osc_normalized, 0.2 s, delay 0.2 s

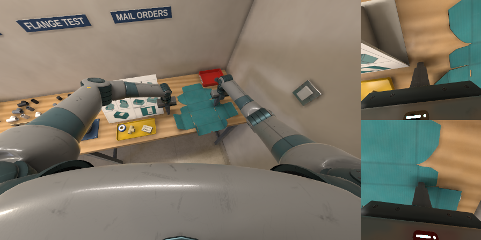R 684 -272 15, 0 0 -100, 22 -98 0, 0. L 601 104 12, 0 -1 -100, 21 -98 1, 0. Base. Head 1 63. Camera 119 2 832, 45 1 -89, 2 -100 0

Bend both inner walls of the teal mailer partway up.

[0.005, -0.003, -0.007, 0.000, 0.000, 0.000, 1.00, -0.153, -0.056, 0.150, -0.098, -0.034, 0.041, 1.00, 0.000, 0.000, 0.000, 0.000, 0.000]
